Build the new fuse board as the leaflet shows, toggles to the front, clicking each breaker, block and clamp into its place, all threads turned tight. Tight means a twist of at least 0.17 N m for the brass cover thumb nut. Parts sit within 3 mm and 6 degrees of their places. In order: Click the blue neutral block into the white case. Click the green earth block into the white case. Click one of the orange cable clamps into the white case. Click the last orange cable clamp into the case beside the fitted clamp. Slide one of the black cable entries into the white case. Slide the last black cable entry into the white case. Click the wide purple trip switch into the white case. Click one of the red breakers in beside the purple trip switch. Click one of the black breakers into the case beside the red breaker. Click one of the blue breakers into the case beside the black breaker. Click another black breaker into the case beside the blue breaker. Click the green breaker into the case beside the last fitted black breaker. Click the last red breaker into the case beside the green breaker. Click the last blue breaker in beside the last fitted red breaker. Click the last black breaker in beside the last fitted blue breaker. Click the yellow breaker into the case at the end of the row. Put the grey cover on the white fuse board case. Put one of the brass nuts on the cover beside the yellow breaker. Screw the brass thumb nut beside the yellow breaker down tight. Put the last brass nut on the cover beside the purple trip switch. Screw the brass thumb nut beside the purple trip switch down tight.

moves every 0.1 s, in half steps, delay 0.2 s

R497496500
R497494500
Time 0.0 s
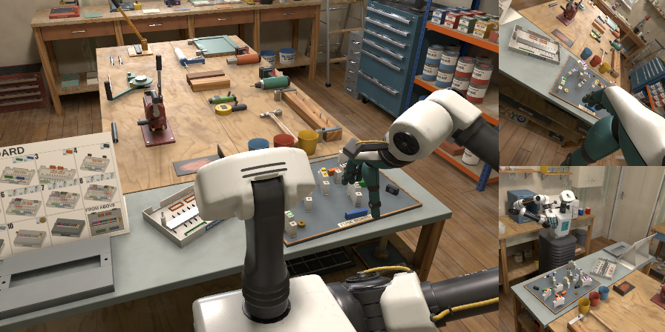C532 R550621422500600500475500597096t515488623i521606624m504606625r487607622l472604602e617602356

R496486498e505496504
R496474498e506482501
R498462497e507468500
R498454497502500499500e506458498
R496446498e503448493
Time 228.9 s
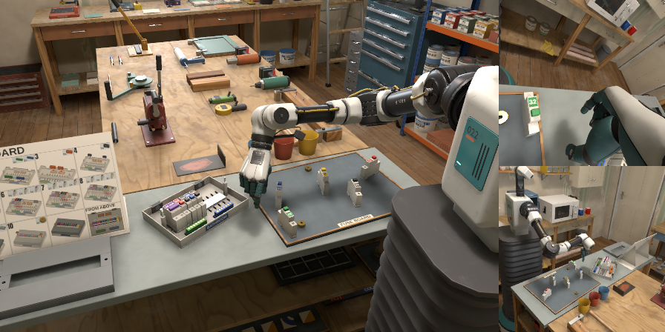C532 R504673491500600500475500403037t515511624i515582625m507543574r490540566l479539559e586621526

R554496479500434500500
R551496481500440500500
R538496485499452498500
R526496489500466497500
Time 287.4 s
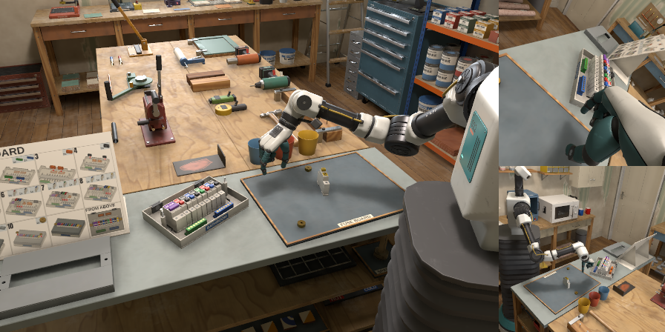C532 R517673531500600500418500443037t515511624i515582625m507544574r490540566l478539560e606637514

R584496512497434500500
R586496510499432498500
R584496512499434498500
R585496513499434498500
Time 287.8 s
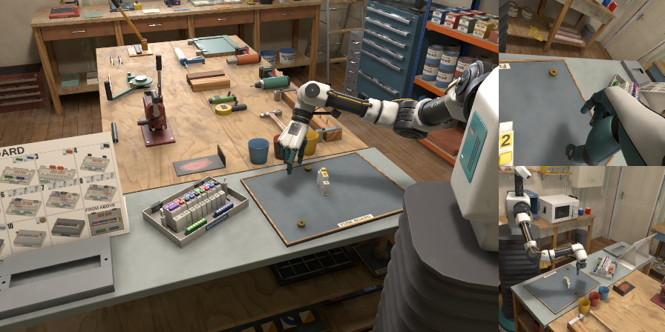C532 R533673533500600500451500413037t515511624i515582625m507544574r490540566l478539560e614629523

R580496512499438498500
R574494511499442498500
R556496507499456498500
R540496504499470498500
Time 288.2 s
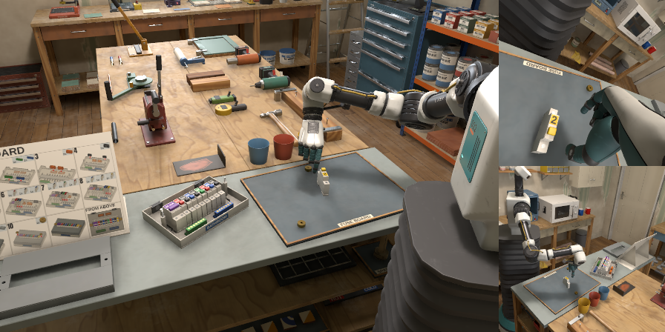C532 R549672535500600500493500400037t515511624i515582625m507544574r490540566l478539560e618623526

R521498502500484497500
R507496500
R500496497500500500500
hold
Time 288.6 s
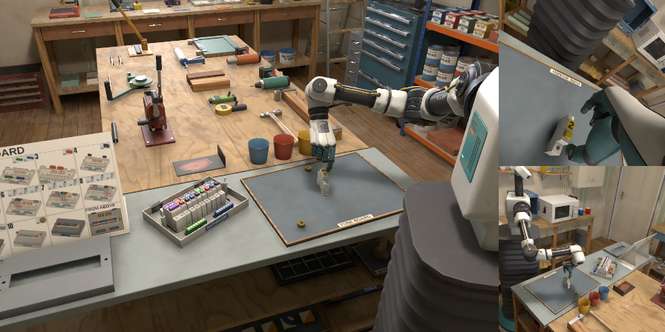C532 R556672537500600500512500401037t515511624i515582625m507544574r490540566l478539560e621621528

hold
hold
R502510499
R502522499
R500534497
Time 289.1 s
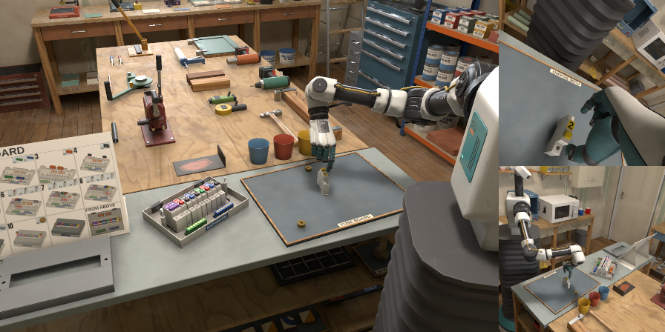C532 R556672536500600500512500401037t515511624i515582625m507544574r490540566l478539560e621621528

R499538496
R500534497
R500526497
hold
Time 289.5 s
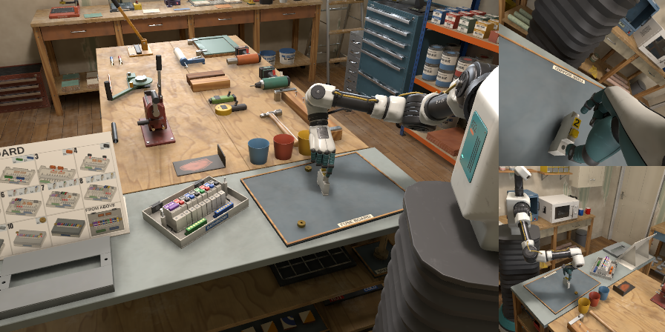C532 R556679536500600499512499401037t515511624i515582625m507544574r490540566l478539560e619625525

R500502497
hold
hold
Rt500505500i500495500
hold
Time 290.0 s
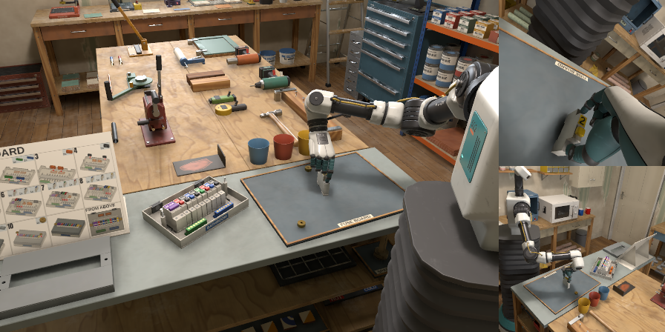C532 R556682536500600500512500401037t515511624i515582625m507544574r490540566l478539560e619628524

Ri500495500
Rt500504500i500495500
Ri500495500
Rt500504500i500495500
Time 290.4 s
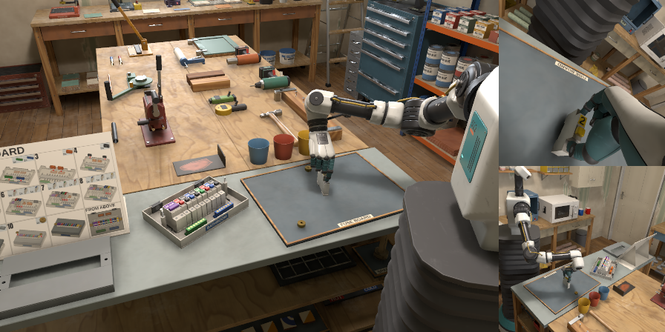C532 R556682536500600500512500401030t515516624i515577625m507544574r490540566l478539560e619628524

Rt499500500i500499500
Rt500507499i501492499m500500499r500500499l501500499
Rt501514498i502486497m500500497r500500497l501500497
Rt501519497i502482496
R499486498m500500497r500500497l501500497
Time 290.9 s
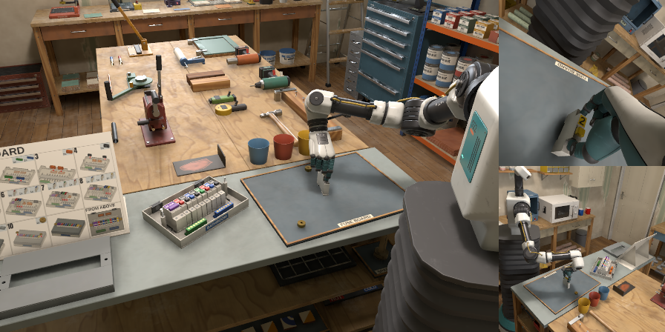C532 R556682536500600500512500401026t515518624i515574625m507544573r490540565l479539559e619628524

R499468498t502520496i502481496m500500497r500500497l501501497
R499442498m500500497r500500497
R502416499m500500497r500500497l500500498
R490404497500508500500i502481495m500500497r500500497l500500498
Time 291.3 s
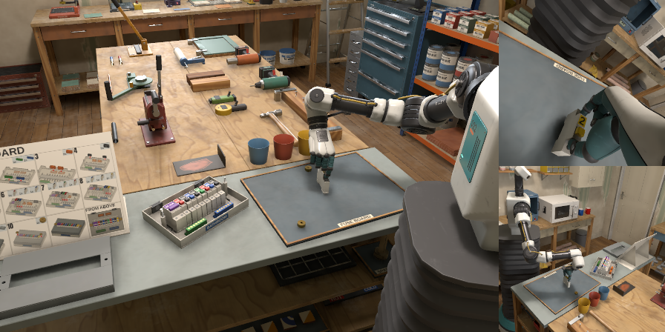C532 R556679537500600500512500401025t515519624i515573625m507544569r490540561l479540555e619626524

R473410492500524500500
R449434490500542500500m500500497r500501498l500501498
R433466489500556500500
R423490488500564500500
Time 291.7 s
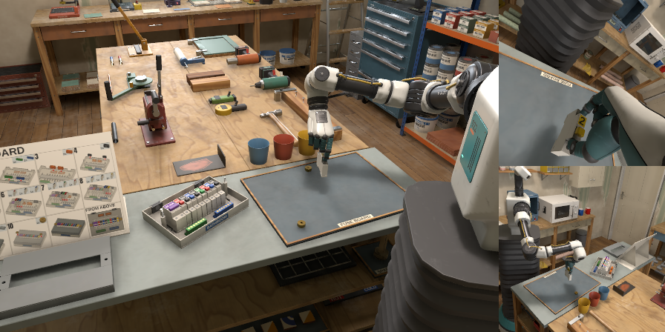C532 R552662536500600500502500400025t515519624i515573625m507544565r491540558l479540553e621616531

R421498489500568500500m500501499r499501499l500501499
R421498489500566503500
R423498488500566503500
R420500488501568502500r500502499
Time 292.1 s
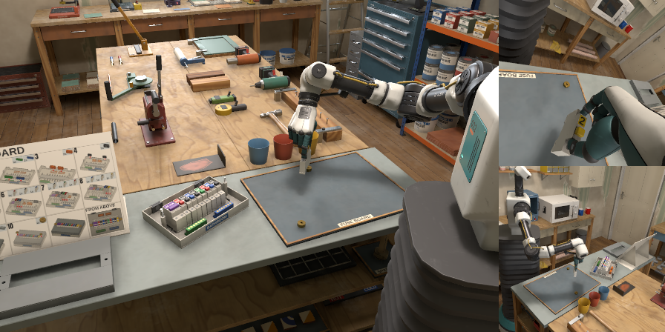C532 R538660534501600500460500409025t516519624i515573625m507545563r490541557l478541551e618618529

R422500487501566502500
R420498488501566502500
R420498488501568502500
R420500488501568502500
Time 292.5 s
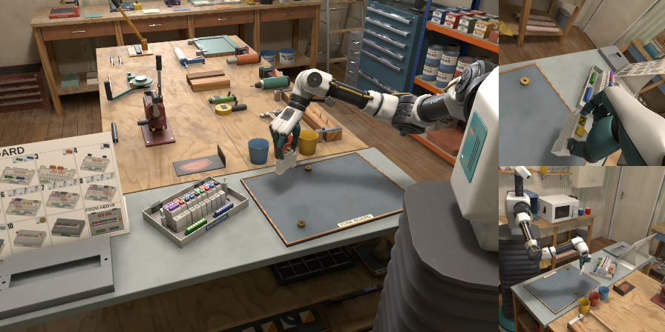C532 R522660533500600499424500435025t516519624i515573625m507545563r490543556l478541551e613626525

R423498488503566500500
R423498488503566500500
R422498487503568500500
R423500488503566500500
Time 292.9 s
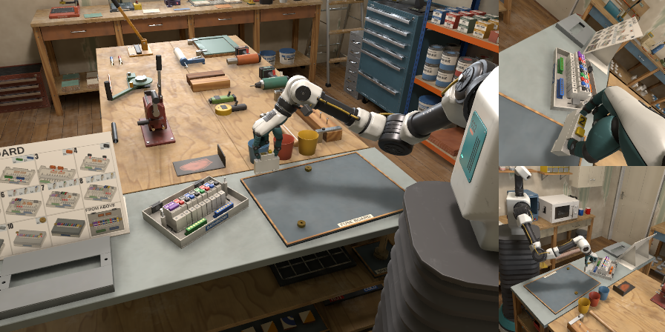C532 R506660531500600499403500476025t516519624i515573625m507545563r490543556l478541551e602636514

R423500488503566500500
R423500488503566500500
R423498488502568499500
R425498487503566498500
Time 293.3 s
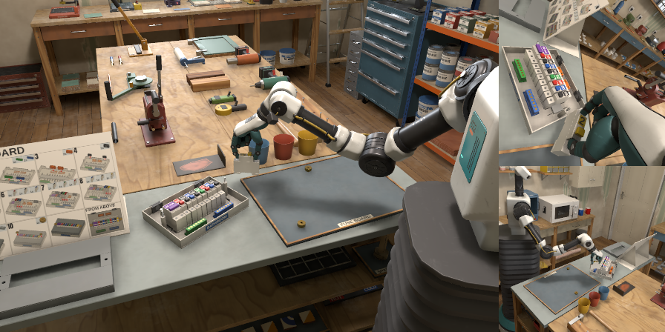C532 R491661529499600498402500521025t516519624i515573625m507545563r490543556l478541551e584642497

R430498488504562499500
R443498489504550499500
R461496491503536500500
R478496493503522500500
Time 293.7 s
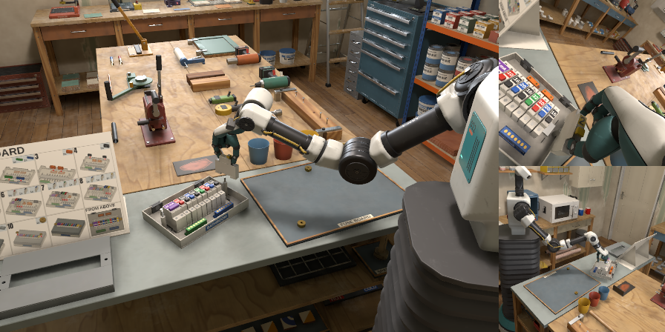C532 R476661528499600499420500560025t516519624i515573625m507545563r490543556l478541551e566638482

R491496494
hold
hold
R500518497502500499500
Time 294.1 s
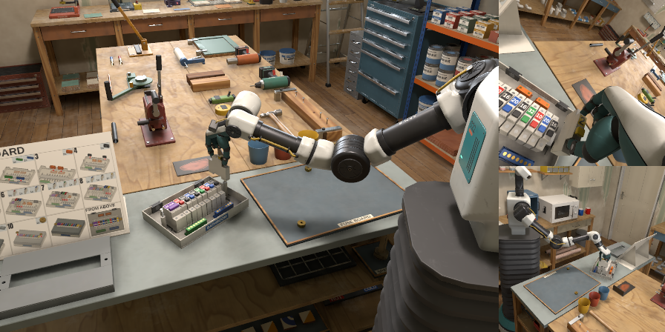C532 R471661527499600500429500570025t516519624i515573625m507545563r490543556l478541551e560633477

R499540498
R499562498500500497500
R500570497
R501564494
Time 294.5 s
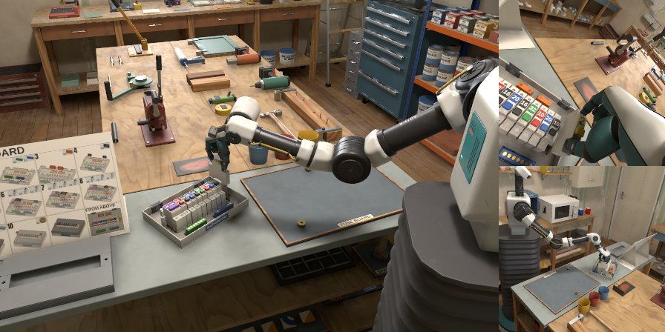C532 R471667527500600500429500570025t516519624i515573625m507545563r490543556l478541551e560633477

R501548494
R499532496
R500526497
R503522498
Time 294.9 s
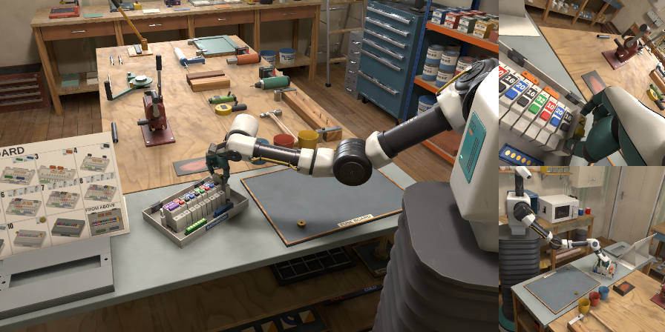C532 R471679527501600500429500570025t516519624i515573625m507545563r490543556l478541551e561635476

R503522498
R503526498
R503532498
hold
